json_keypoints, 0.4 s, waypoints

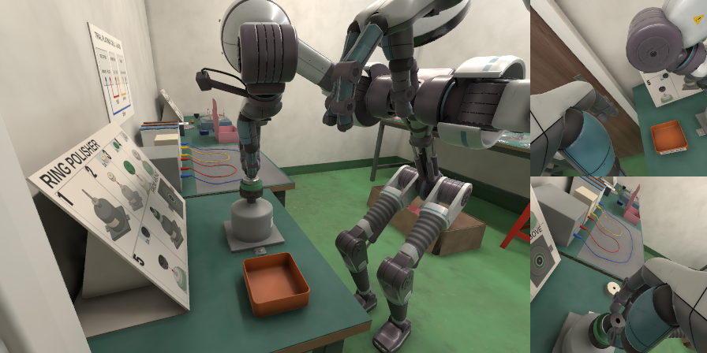R 700 2 184, 0 0 -100, -43 -90 0, 20, tips 21 38 153, 34 79 155, 8 78 154. L 646 254 333, 0 0 -100, -100 0 0, 119, tips 22 14 152, 30 -130 154, 6 -130 154. Camera 956 474 373, -49 -79 -37, -85 53 1
{"right": {"points": [700.8, 2.3, 303.8, 709.0, 19.9, 183.7, 691.6, -16.1, 183.9], "thumb": [21.2, 37.9, 152.9], "index": [33.7, 78.7, 154.6], "middle": [8.4, 77.7, 153.8]}, "left": {"points": [645.7, 254.6, 452.7, 576.0, 254.4, 332.8, 715.0, 254.5, 332.6], "thumb": [21.5, 13.7, 151.9], "index": [29.9, -129.6, 153.6], "middle": [5.8, -130.1, 154.5]}}

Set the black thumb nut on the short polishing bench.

{"right": {"points": [700.2, 2.4, 305.1, 695.2, 13.2, 185.1, 704.0, -10.2, 185.2], "thumb": [24.2, 60.9, 145.9], "index": [31.7, 65.7, 150.6], "middle": [8.4, 67.7, 149.8]}, "left": {"points": [645.6, 253.7, 453.0, 576.0, 253.7, 333.1, 715.0, 253.7, 332.9]}}
